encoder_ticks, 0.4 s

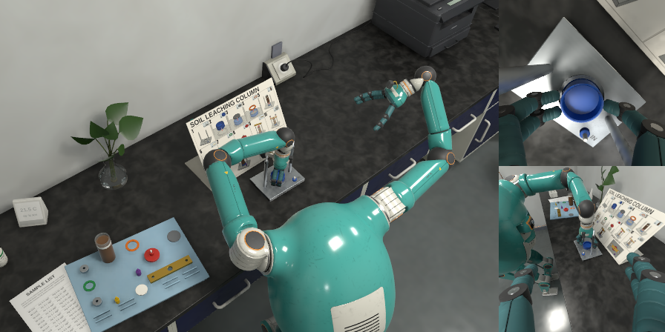R joints 46 84 25 83 136 -108 38, 417 -379 1145, 9 83 -55, 100 -8 4, 126, tips 0 -75 146, 12 74 147, -12 74 147. L joints 121 27 -88 85 -84 78 46, 483 -73 856, 5 1 -100, 80 -60 4, 57, tips 0 38 138, 12 -37 137, -12 -35 134. Torso joints 399. Base. Camera -676 599 2467, 59 -28 -76, -40 -92 2
2574,3008,2335,2997,3600,820,2485,126,0,-75,146,12,74,147,-12,74,147,3429,2361,1046,3019,1094,2940,2577,57,0,38,138,12,-37,137,-12,-35,134,399,0,0,2048

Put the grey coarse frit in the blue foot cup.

2577,3011,2336,2997,3602,820,2486,126,0,-75,146,12,74,147,-12,74,147,3473,2378,1052,3028,1141,2962,2577,57,0,37,135,12,-37,137,-12,-37,137,397,0,0,2048
